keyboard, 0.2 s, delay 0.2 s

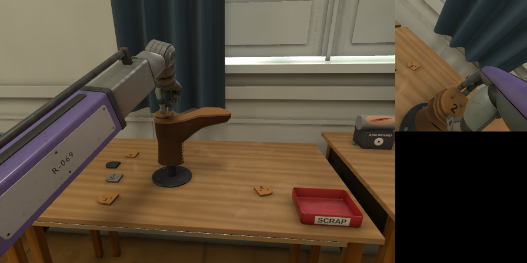R -115 257 866, -1 100 2, 5 -2 100, 50, tips 16 15 122, 23 82 123, 6 78 124, -8 28 64, -17 31 56. Camera 513, -1 36 93, 100 2 0

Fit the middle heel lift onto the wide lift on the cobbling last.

> a1 f1 x14 thumb 1 -10 2 middle 0 10 2
